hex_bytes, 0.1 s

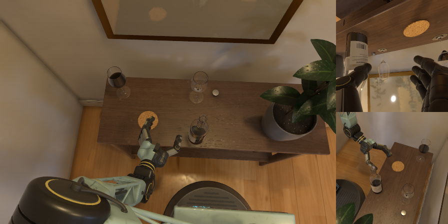R -40 942 246, 29 51 81, -90 -15 41, 110, tips 0 -67 176, 30 65 178, 0 65 178, -30 65 178. Camera 1858, -2 94 33, 100 2 0

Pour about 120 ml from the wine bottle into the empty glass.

8527477AA7F37267D1467800800800800800800800800800800800800
